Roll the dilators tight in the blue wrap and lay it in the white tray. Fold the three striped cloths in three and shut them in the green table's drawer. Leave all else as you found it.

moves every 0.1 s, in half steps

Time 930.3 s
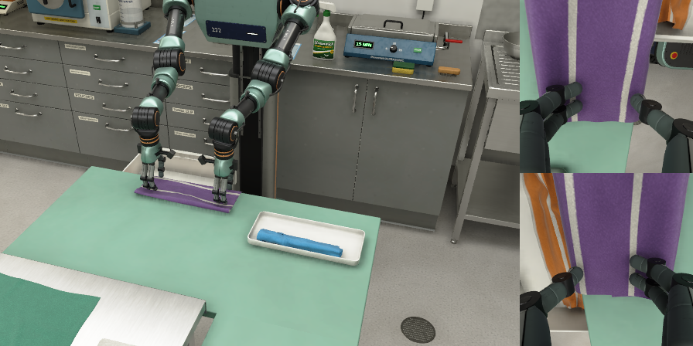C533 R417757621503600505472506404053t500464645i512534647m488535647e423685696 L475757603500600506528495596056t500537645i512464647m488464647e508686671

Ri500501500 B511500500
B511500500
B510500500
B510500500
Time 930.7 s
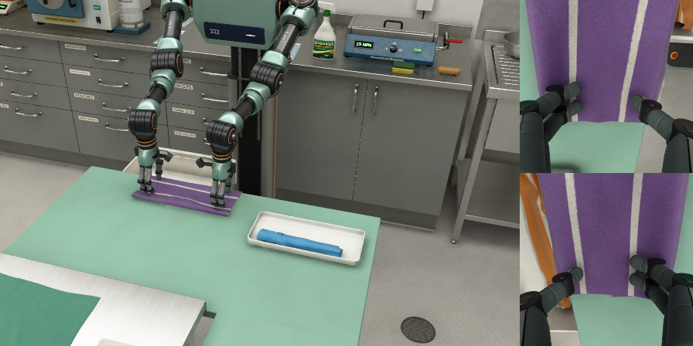C533 R416757617503600505472506404053t500464645i512534647m488535646e422685692 L474757599500600506528495596055t500537645i512464647m488465647e507686667

B510500500
Lm500497500 B511500500
Ri500501500 B510500501
Rm500503501 B509500501
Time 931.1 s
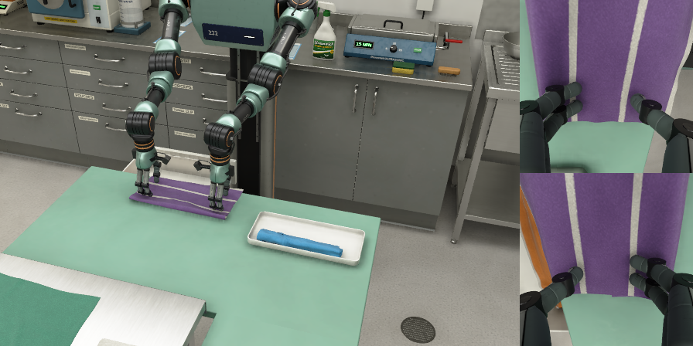C533 R415757612503600505472506404053t500464645i512535647m488535646e421685688 L473757595500600506528494596056t500537645i512464647m488464646e506686663

B508500500
B508500500
Ri500501500 B507500500
B505500500
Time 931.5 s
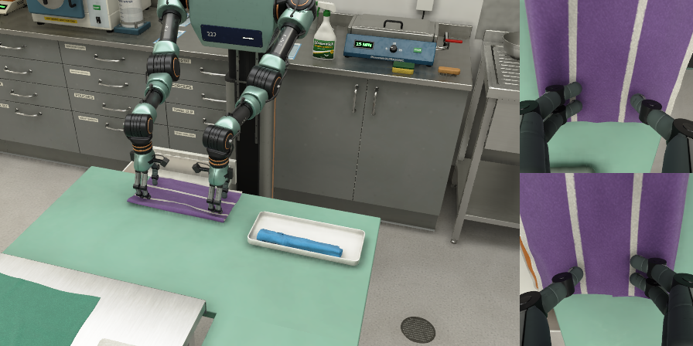C533 R414757609503600505472506404053t500464645i512535647m488535647e420685684 L472757592500600506528494596056t500537645i512464647m488464646e505686660

Lm500497501 B503500500
Ri500499500m500503500 B502500500
Ri500499500
Ri500499500
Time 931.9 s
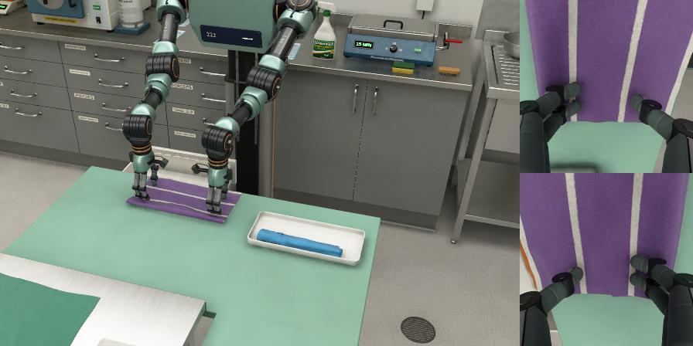C533 R414757608503600505472506404053t500464645i512535647m488535646e420685683 L472757590500600506528495596056t500537645i512464647m488463647e505686659

Ri500500501
Ri500501500
Ri500501500
Ri500500499
Ri500500499
Ri500500501m500502501 Lm500498500
Ri500500501
hold
Rm500501501
Lm500499501
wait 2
R501498504498500501500i500500499m500502500 L501498504498500501500
R502496506
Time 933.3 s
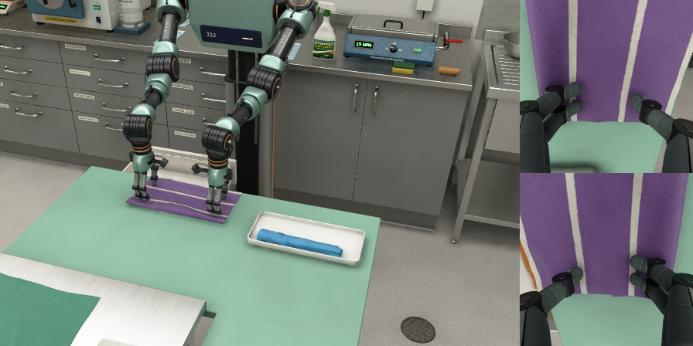C533 R414757608503600504472505404053t500464645i512535647m488535647e420686684 L472757590500600505528495596056t500537645i512464647m488464647e505687659

R502496508496500501500 L500496506496500501500
R503496510492500501500i500501500m500501500 L500494506495502504500
R504494511492500501500m500499500 L501494508493502504500
R504494511492500501500 L502494508492500502500m500501499
